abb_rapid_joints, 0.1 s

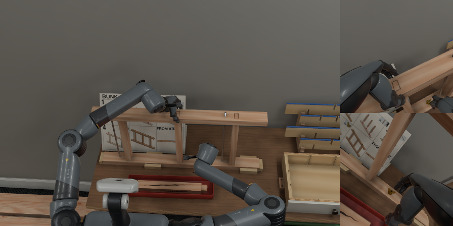R joints 46 87 -54 129 52 -61 65, 555 -248 139, -1 0 -100, 100 1 -1, 69, tips 17 4 124, 27 90 125, 6 90 125, -13 40 66. L joints 108 33 -75 63 -93 67 -118, 636 -132 354, -1 -32 -95, -100 1 1, 51, tips 17 -18 124, 27 -85 125, 6 -85 124, -14 -43 56. Torso joints 524. Base. Camera -587 -267 1692, 68 9 -73, 8 -100 -5
T_ROB_R: MoveAbsJ [46.5,87.0,-54.4,129.2,52.5,-60.6,65.1], vmax, fine, tool0;
T_ROB_R: g_MoveTo 69.4;
T_ROB_R: Set_thumb [16.6,3.7,123.7];
T_ROB_R: Set_index [27.5,89.6,124.7];
T_ROB_R: Set_middle [5.6,89.6,125.0];
T_ROB_R: Set_ring [-13.1,40.2,66.3];
T_ROB_L: MoveAbsJ [107.8,33.1,-75.1,62.6,-92.7,66.7,-118.2], vmax, fine, tool0;
T_ROB_L: g_MoveTo 50.9;
T_ROB_L: Set_thumb [17.2,-18.0,123.7];
T_ROB_L: Set_index [27.1,-85.4,124.6];
T_ROB_L: Set_middle [5.6,-85.3,124.4];
T_ROB_L: Set_ring [-13.6,-42.8,56.0];
Set_torso [524.1];
Set_base [0.0,0.0,0.0];

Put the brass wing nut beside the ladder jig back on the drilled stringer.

T_ROB_R: MoveAbsJ [45.9,80.2,-57.0,121.7,47.8,-59.1,63.7], vmax, fine, tool0;
T_ROB_R: g_MoveTo 69.2;
T_ROB_R: Set_thumb [16.6,4.0,123.7];
T_ROB_R: Set_index [27.8,90.2,124.7];
T_ROB_R: Set_middle [5.6,89.8,125.1];
T_ROB_R: Set_ring [-13.2,40.1,66.2];
T_ROB_L: MoveAbsJ [107.9,33.1,-75.1,62.6,-92.7,66.8,-118.1], vmax, fine, tool0;
T_ROB_L: g_MoveTo 36.3;
T_ROB_L: Set_thumb [21.1,-49.3,115.5];
T_ROB_L: Set_index [29.1,-70.5,123.4];
T_ROB_L: Set_middle [2.6,-68.4,121.4];
T_ROB_L: Set_ring [-13.4,-42.4,56.4];
Set_base [0.2,0.0,0.0];
